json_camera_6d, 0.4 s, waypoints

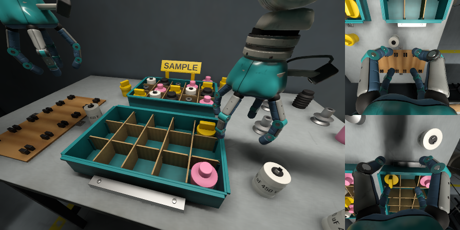R 136 16 263, 1 80 60, -83 34 -45, 92, tips 0 -53 124, 52 0 124, 0 52 124, -52 0 124. L -272 -115 298, 0 80 60, 53 51 -68, 56, tips 0 35 123, 35 0 123, 0 -35 123, -34 0 123. Base. Head 14 37. Camera 284, 0 -80 -60
{"right": {"position": [0.136, 0.016, 0.263], "rotation": [0.561, 0.492, -0.666, -0.828, 0.341, -0.446], "gripper": 0.092, "thumb": [0.000, -0.053, 0.124], "index": [0.052, 0.000, 0.124], "middle": [0.000, 0.052, 0.124], "ring": [-0.052, 0.000, 0.124]}, "left": {"position": [-0.272, -0.115, 0.298], "rotation": [0.849, -0.317, 0.422, 0.528, 0.513, -0.677], "gripper": 0.056, "thumb": [0.000, 0.035, 0.123], "index": [0.035, 0.000, 0.123], "middle": [0.000, -0.035, 0.123], "ring": [-0.034, 0.000, 0.123]}, "base": [0.000, 0.000, 0.000], "head": [0.251, 0.641]}

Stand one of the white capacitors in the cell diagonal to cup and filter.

{"right": {"position": [0.216, 0.064, 0.190], "rotation": [0.619, 0.464, -0.634, -0.785, 0.372, -0.495], "gripper": 0.098, "thumb": [0.000, -0.056, 0.124], "index": [0.056, 0.000, 0.123], "middle": [0.000, 0.056, 0.123], "ring": [-0.055, 0.000, 0.123]}, "left": {"position": [-0.273, -0.115, 0.298], "rotation": [0.849, -0.317, 0.422, 0.528, 0.513, -0.677], "gripper": 0.056, "thumb": [0.000, 0.034, 0.123], "index": [0.035, 0.000, 0.123], "middle": [0.000, -0.035, 0.123], "ring": [-0.035, 0.000, 0.123]}, "base": [0.000, 0.000, 0.000], "head": [0.252, 0.641]}
